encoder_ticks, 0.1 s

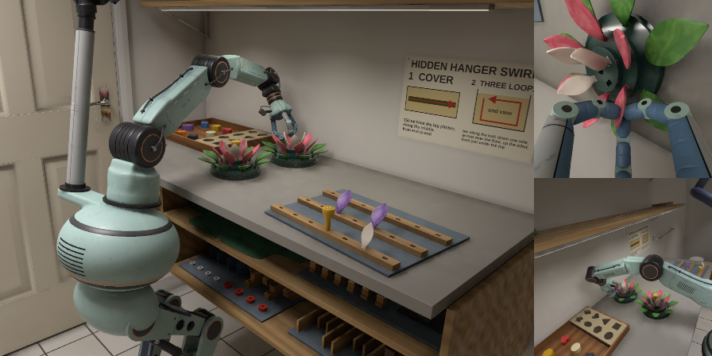R joints -3 44 51 -35 87 -40, 597 -108 75, -14 -57 -81, 61 59 -53, 4, tips 0 -12 133, 8 5 133, -7 5 133. Torso joints 167. Base. Camera -883 -1067 499, 77 55 -32, 59 -81 2
2012,2550,2625,1651,3038,1590,4,0,-12,133,8,5,133,-7,5,133,167,0,0,2048

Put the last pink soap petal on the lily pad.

2011,2547,2630,1651,3036,1592,7,0,-15,133,10,6,133,-9,6,133,167,0,0,2048
